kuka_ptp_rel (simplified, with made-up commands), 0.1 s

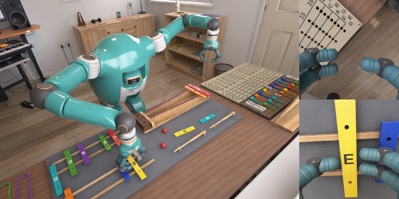R joints 108 79 -88 99 -84 73 -42, 534 -306 25, 0 0 -100, -9 -100 0, 26, tips 0 -22 129, 12 21 131, -12 21 131. L joints 125 128 -89 122 -74 93 -127, 339 469 173, 0 0 -100, -84 -53 0, 28, tips 0 23 129, 12 -22 130, -12 -22 130. Torso joints 355. Base. Camera 956 -511 662, -66 49 -57, 64 77 -7

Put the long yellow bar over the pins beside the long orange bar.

R: PTP_REL {A1 -0.11, A2 -0.09, A3 -0.03, A4 -0.07, A5 -0.07, A6 -0.11, A7 0.01}
R: GRIP(18.7)
R: SET_index({index_x 0.0, index_y -2.5, index_z 0.0})
R: SET_middle({middle_x 0.0, middle_y -2.5, middle_z 0.0})
